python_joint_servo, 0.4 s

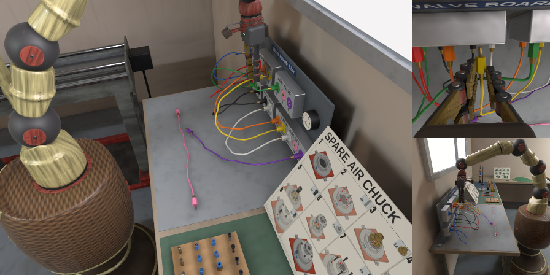R joints 1 22 21 68 -3 65 11, 723 -24 974, 6 -5 -100, -19 -98 4, 14. Torso joints 89. Base. Camera 255 -801 1506, 24 71 -66, 91 -40 -9
arm.servo_j([0.017, 0.390, 0.363, 1.179, -0.054, 1.140, 0.189])
arm.gripper.move(0.014)
torso.move(0.089)
base.move(0.000, 0.000, 0.000)

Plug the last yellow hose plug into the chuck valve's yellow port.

arm.servo_j([0.005, 0.426, 0.348, 1.141, -0.094, 1.161, 0.216])
arm.gripper.move(0.000)
